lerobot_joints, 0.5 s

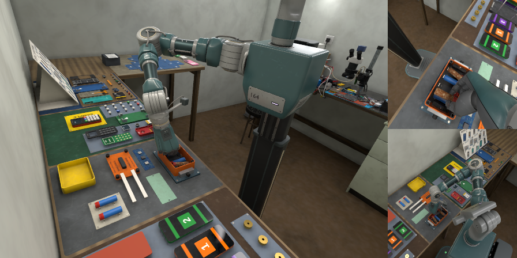R joints 94 66 -120 124 -90 64 163, 319 -215 55, -32 -42 -85, 16 86 -49, 4, tips 15 34 124, 15 62 125, 6 44 64, -10 42 57, -22 41 51. Torso joints 744. Base. Camera 792 326 591, -63 -57 -52, -70 71 8
{"j1.pos": 94.1, "j2.pos": 66.2, "j3.pos": -120.0, "j4.pos": 124.2, "j5.pos": -89.8, "j6.pos": 63.8, "j7.pos": 162.6, "grip.pos": 4, "thumb_x.pos": 15.4, "thumb_y.pos": 33.9, "thumb_z.pos": 124.3, "index_x.pos": 15.4, "index_y.pos": 61.7, "index_z.pos": 125.2, "middle_x.pos": 6.4, "middle_y.pos": 44.3, "middle_z.pos": 63.5, "ring_x.pos": -9.6, "ring_y.pos": 42.0, "ring_z.pos": 57.2, "little_x.pos": -21.6, "little_y.pos": 41.1, "little_z.pos": 51.3, "t1.pos": 744.4, "forward.pos": 0.0, "left.pos": 0.0, "turn_left.pos": 0.0}

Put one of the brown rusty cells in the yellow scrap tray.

{"j1.pos": 98.6, "j2.pos": 67.1, "j3.pos": -120.2, "j4.pos": 125.7, "j5.pos": -86.5, "j6.pos": 66.4, "j7.pos": 162.5, "grip.pos": 0, "thumb_x.pos": 16.6, "thumb_y.pos": 45.0, "thumb_z.pos": 120.9, "index_x.pos": 17.4, "index_y.pos": 50.6, "index_z.pos": 122.1, "middle_x.pos": 6.3, "middle_y.pos": 45.2, "middle_z.pos": 62.8, "ring_x.pos": -10.1, "ring_y.pos": 42.5, "ring_z.pos": 56.3, "little_x.pos": -21.9, "little_y.pos": 41.9, "little_z.pos": 51.6, "t1.pos": 741.9, "forward.pos": 0.1, "left.pos": 0.1, "turn_left.pos": 0.0}
